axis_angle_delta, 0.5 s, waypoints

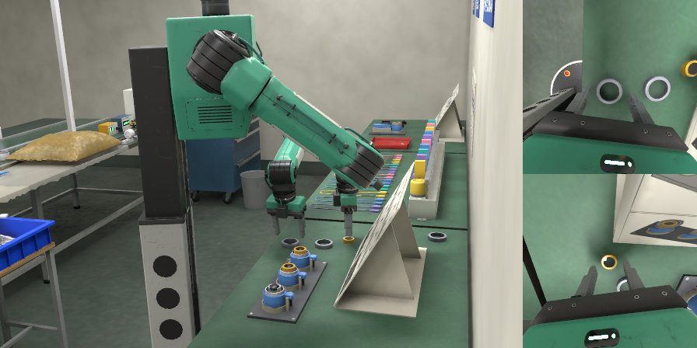R 406 140 45, -1 0 -100, -8 -100 0, 50. L 225 131 44, 8 20 -98, 92 -39 0, 71. Base. Camera 195 -1530 684, -3 96 -26, 100 2 -5

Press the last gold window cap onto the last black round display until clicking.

right position: 0.0 0.1 -1.2; rotation: 0.38 0.41 -0.83 0.9
left position: 0.0 0.0 0.0; rotation: -0.09 -0.16 -0.98 0.4
base: 0.0 0.0 0.0
